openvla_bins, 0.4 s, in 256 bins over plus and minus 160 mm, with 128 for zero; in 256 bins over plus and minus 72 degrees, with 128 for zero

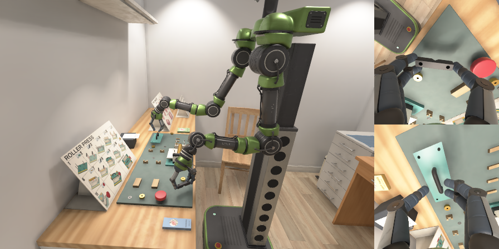R -233 37 1404, -4 93 37, 96 14 -24, 30, tips 0 -24 145, 12 23 146, -12 23 147. L -22 290 889, -3 93 37, -82 18 -54, 63, tips 0 39 145, 12 -45 147, -12 -37 147. Base. Camera 1510, 3 -93 -37

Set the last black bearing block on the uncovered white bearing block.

128 128 128 128 128 128 60 128 128 128 128 128 128 128 128 128 124 78 182 128 142 134 101 128 126 128 128 129 128 128 129 128 128 128 128
